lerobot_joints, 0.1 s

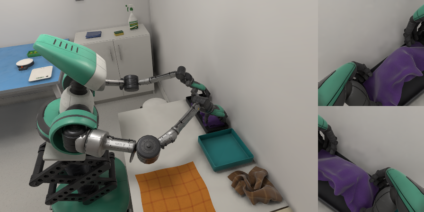R joints 98 26 -65 65 58 -63 32, 771 -114 39, 3 14 -99, 99 11 5, 66, tips 15 6 124, 21 87 126, 4 87 125, -13 88 122, -28 90 109. L joints 86 12 -41 62 36 -72 26, 771 65 36, 3 -14 -99, -99 12 -5, 66, tips 15 -6 125, 21 -87 125, 4 -87 125, -13 -88 122, -27 -88 110. Torso joints 88. Base. Camera 331 -846 802, 15 77 -63, 97 -24 -5
{"right_j1.pos": 97.5, "right_j2.pos": 26.4, "right_j3.pos": -65.3, "right_j4.pos": 64.9, "right_j5.pos": 58.2, "right_j6.pos": -62.9, "right_j7.pos": 32.0, "right_grip.pos": 69, "right_thumb_x.pos": 15.1, "right_thumb_y.pos": 6.4, "right_thumb_z.pos": 124.2, "right_index_x.pos": 21.0, "right_index_y.pos": 87.4, "right_index_z.pos": 125.7, "right_middle_x.pos": 3.9, "right_middle_y.pos": 87.4, "right_middle_z.pos": 125.4, "right_ring_x.pos": -12.7, "right_ring_y.pos": 87.7, "right_ring_z.pos": 121.7, "right_little_x.pos": -27.5, "right_little_y.pos": 89.7, "right_little_z.pos": 109.1, "left_j1.pos": 86.4, "left_j2.pos": 11.9, "left_j3.pos": -41.4, "left_j4.pos": 62.3, "left_j5.pos": 35.9, "left_j6.pos": -72.2, "left_j7.pos": 26.3, "left_grip.pos": 69, "left_thumb_x.pos": 15.1, "left_thumb_y.pos": -6.5, "left_thumb_z.pos": 124.8, "left_index_x.pos": 20.8, "left_index_y.pos": -87.2, "left_index_z.pos": 125.2, "left_middle_x.pos": 3.7, "left_middle_y.pos": -87.3, "left_middle_z.pos": 125.3, "left_ring_x.pos": -12.6, "left_ring_y.pos": -87.8, "left_ring_z.pos": 121.6, "left_little_x.pos": -27.2, "left_little_y.pos": -87.9, "left_little_z.pos": 109.6, "t1.pos": 88.1, "forward.pos": 0.0, "left.pos": 0.0, "turn_left.pos": 0.0}

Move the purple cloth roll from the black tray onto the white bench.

{"right_j1.pos": 97.3, "right_j2.pos": 26.0, "right_j3.pos": -65.2, "right_j4.pos": 63.9, "right_j5.pos": 58.8, "right_j6.pos": -62.7, "right_j7.pos": 30.8, "right_grip.pos": 68, "right_thumb_x.pos": 15.2, "right_thumb_y.pos": 7.2, "right_thumb_z.pos": 124.1, "right_index_x.pos": 20.9, "right_index_y.pos": 86.9, "right_index_z.pos": 125.6, "right_middle_x.pos": 3.9, "right_middle_y.pos": 87.6, "right_middle_z.pos": 125.4, "right_ring_x.pos": -12.7, "right_ring_y.pos": 87.9, "right_ring_z.pos": 121.7, "right_little_x.pos": -27.7, "right_little_y.pos": 90.2, "right_little_z.pos": 108.6, "left_j1.pos": 86.6, "left_j2.pos": 11.4, "left_j3.pos": -41.4, "left_j4.pos": 61.0, "left_j5.pos": 36.2, "left_j6.pos": -72.2, "left_j7.pos": 25.8, "left_grip.pos": 69, "left_thumb_x.pos": 15.1, "left_thumb_y.pos": -6.5, "left_thumb_z.pos": 124.8, "left_index_x.pos": 20.8, "left_index_y.pos": -87.4, "left_index_z.pos": 125.2, "left_middle_x.pos": 3.7, "left_middle_y.pos": -87.5, "left_middle_z.pos": 125.3, "left_ring_x.pos": -12.5, "left_ring_y.pos": -87.4, "left_ring_z.pos": 121.6, "left_little_x.pos": -27.5, "left_little_y.pos": -89.9, "left_little_z.pos": 109.5, "t1.pos": 88.1, "forward.pos": 0.1, "left.pos": 0.0, "turn_left.pos": 0.0}
